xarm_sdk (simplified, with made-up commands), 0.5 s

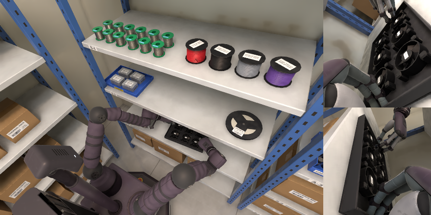R 614 -309 570, 56 7 -82, 23 94 24, 2, tips 14 32 139, 23 46 139, 6 52 140, -9 37 58, -23 36 52. L 661 -9 570, 40 -9 -91, -32 92 -24, 1, tips 14 -34 140, 24 -48 140, 5 -54 141, -9 -37 57, -23 -35 52. Camera 13 -450 1726, 50 40 -77, 52 -85 -10
right.set_servo_cartesian([614.1, -309.0, 570.0, 163.8, 31.1, 157.5])
right.set_gripper_position(18)
right.move_thumb(13.5, 31.7, 139.4)
right.move_index(22.6, 45.9, 138.8)
right.move_middle(5.5, 52.2, 139.7)
right.move_ring(-8.9, 36.5, 57.5)
right.move_little(-23.1, 36.1, 51.6)
left.set_servo_cartesian([660.6, -9.0, 570.0, -165.5, 20.0, -155.6])
left.set_gripper_position(11)
left.move_thumb(14.0, -34.5, 139.5)
left.move_index(23.7, -48.0, 140.0)
left.move_middle(5.2, -53.9, 140.6)
left.move_ring(-8.9, -36.7, 57.0)
left.move_little(-23.4, -35.3, 52.0)

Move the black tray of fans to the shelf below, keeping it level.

right.set_servo_cartesian([613.7, -309.3, 567.0, 163.8, 31.0, 157.3])
right.set_gripper_position(71)
right.move_thumb(13.7, 29.5, 139.2)
right.move_index(23.1, 51.0, 139.8)
right.move_middle(5.5, 53.7, 139.7)
right.move_ring(-8.9, 36.6, 57.6)
right.move_little(-23.2, 36.2, 51.6)
left.set_servo_cartesian([661.3, -9.2, 568.0, -165.6, 19.9, -155.7])
left.set_gripper_position(70)
left.move_thumb(15.0, -30.5, 139.5)
left.move_index(23.7, -54.0, 140.0)
left.move_middle(5.2, -55.2, 140.5)
left.move_ring(-8.8, -36.7, 57.0)
left.move_little(-23.4, -35.1, 51.8)
